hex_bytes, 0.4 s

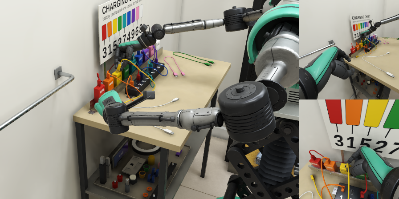R -110 633 1379, -34 80 -49, -88 -8 47, 0, tips 6 34 124, 16 53 126, 7 45 62, -10 43 56, -22 41 50. L -68 581 936, 20 78 60, 54 42 -73, 15, tips 15 -26 124, 15 -68 125, 6 -43 74, -10 -40 66, -21 -39 59. Base. Camera 744, 2 50 87, 100 -4 0

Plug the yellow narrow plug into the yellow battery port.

7FE7F381C8187F37ECFFF7FD80D7FA8007EE7F5800800800800800800800800800800800800800800800D85800800800800800800800800800800800800800800800800800800
